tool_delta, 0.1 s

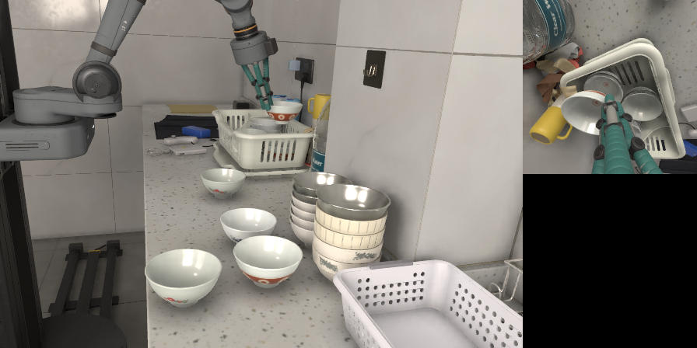R 25 180 1187, 31 93 20, -77 37 -52, 7. Camera 394, 1 31 95, 100 -5 0

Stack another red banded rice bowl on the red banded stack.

R484485511501500500493
